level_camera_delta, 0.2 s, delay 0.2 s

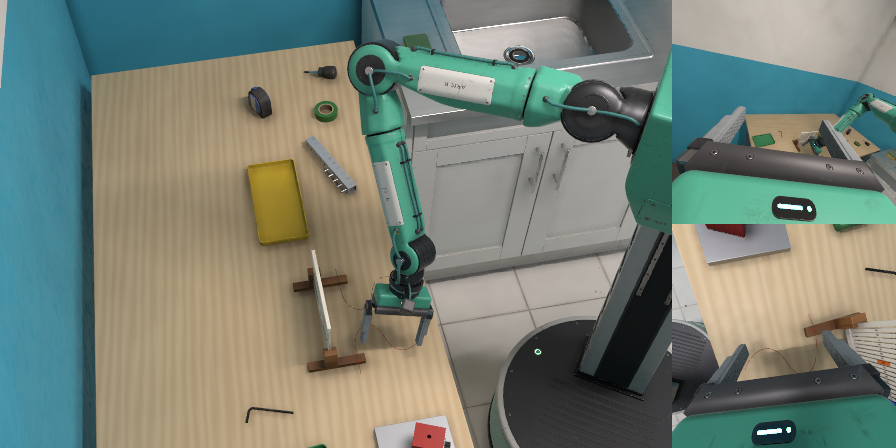R 91 1586 921, -19 91 -38, -97 -23 -7, 110. L 488 1031 509, -97 7 24, 23 -7 97, 110. Camera 1655, -1 79 61, 100 2 0

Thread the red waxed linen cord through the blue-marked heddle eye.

R480508490500500500460 L500500500500500500500
